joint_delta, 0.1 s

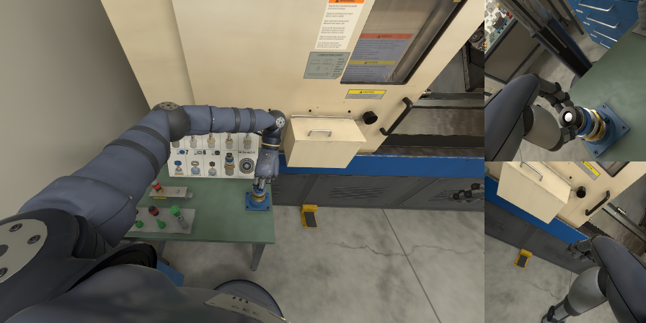R joints 6 67 19 130 71 -89 22, 423 -359 345, 0 0 -100, 98 17 0, 96, tips 15 -12 123, 21 106 124, 4 106 125, -13 107 122, -28 104 102. L joints 79 21 -98 70 116 -95 -124, 480 102 157, 0 -1 -100, 99 13 0, 25, tips 14 -27 124, 24 -66 125, 5 -66 125, -10 -43 56, -22 -41 51. Torso joints 852. Base. Head 22 50. Camera 122 29 699, 60 24 -77, 37 -93 0

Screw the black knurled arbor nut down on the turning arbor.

R497498504502500499499500t500500500r500500500l500500500 L502508503511501509521485t502480494i499510497m500510496r500501500l501501501
